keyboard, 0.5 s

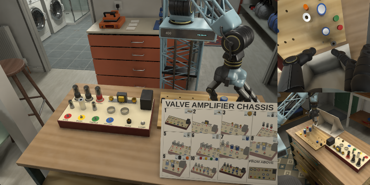R 345 552 633, 5 100 -2, 86 -6 -50, 49, tips 0 -38 176, 30 122 159, 0 35 178, -30 124 157. Base. Camera 708, -3 61 79, 100 5 0

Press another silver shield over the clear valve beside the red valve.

> d42 f43 s17 q1
